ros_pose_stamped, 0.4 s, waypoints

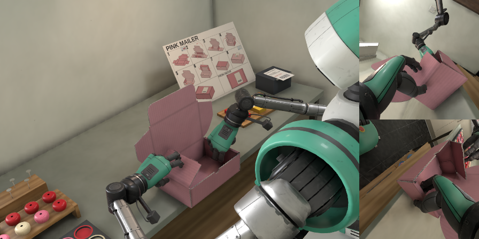R 488 -110 33, 39 -23 -89, -5 96 -27, 5, tips 14 35 124, 23 56 124, 6 53 125, -10 43 56, -22 42 51. L 499 113 96, 29 -70 -65, 23 71 -67, 46, tips 16 -20 124, 24 -80 125, 6 -82 125, -10 -40 64, -21 -39 58. Base. Camera -194 723 808, 62 -60 -50, -73 -68 -9
right_pose: {position: {x: 0.4878, y: -0.1100, z: 0.0334}, orientation: {x: -0.050, y: 0.971, z: -0.129, w: 0.196}}
right_gripper: {position: 0.0051}
right_thumb: {thumb_x: 0.0144, thumb_y: 0.0347, thumb_z: 0.1241}
right_index: {index_x: 0.0233, index_y: 0.0563, index_z: 0.1239}
right_middle: {middle_x: 0.0058, middle_y: 0.0533, middle_z: 0.1249}
right_ring: {ring_x: -0.0098, ring_y: 0.0430, ring_z: 0.0559}
right_little: {little_x: -0.0223, little_y: 0.0415, little_z: 0.0509}
left_pose: {position: {x: 0.4994, y: 0.1127, z: 0.0962}, orientation: {x: 0.049, y: 0.907, z: -0.377, w: 0.182}}
left_gripper: {position: 0.0461}
left_thumb: {thumb_x: 0.0155, thumb_y: -0.0203, thumb_z: 0.1242}
left_index: {index_x: 0.0236, index_y: -0.0803, index_z: 0.1252}
left_middle: {middle_x: 0.0059, middle_y: -0.0824, middle_z: 0.1250}
left_ring: {ring_x: -0.0099, ring_y: -0.0400, ring_z: 0.0642}
left_little: {little_x: -0.0210, little_y: -0.0391, little_z: 0.0577}
base: {forward: 0.0000, left: 0.0000, turn_left: 0.000}

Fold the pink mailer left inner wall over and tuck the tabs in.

right_pose: {position: {x: 0.4876, y: -0.1102, z: 0.0306}, orientation: {x: -0.052, y: 0.971, z: -0.131, w: 0.194}}
right_gripper: {position: 0.0005}
right_thumb: {thumb_x: 0.0143, thumb_y: 0.0588, thumb_z: 0.1141}
right_index: {index_x: 0.0224, index_y: 0.0516, index_z: 0.1231}
right_middle: {middle_x: 0.0058, middle_y: 0.0473, middle_z: 0.1219}
right_ring: {ring_x: -0.0099, ring_y: 0.0430, ring_z: 0.0560}
right_little: {little_x: -0.0220, little_y: 0.0415, little_z: 0.0509}
left_pose: {position: {x: 0.4945, y: 0.0959, z: 0.0769}, orientation: {x: 0.022, y: 0.951, z: -0.247, w: 0.185}}
left_gripper: {position: 0.0582}
left_thumb: {thumb_x: 0.0154, thumb_y: -0.0101, thumb_z: 0.1244}
left_index: {index_x: 0.0243, index_y: -0.0846, index_z: 0.1252}
left_middle: {middle_x: 0.0060, middle_y: -0.0833, middle_z: 0.1250}
left_ring: {ring_x: -0.0100, ring_y: -0.0402, ring_z: 0.0666}
left_little: {little_x: -0.0205, little_y: -0.0391, little_z: 0.0593}
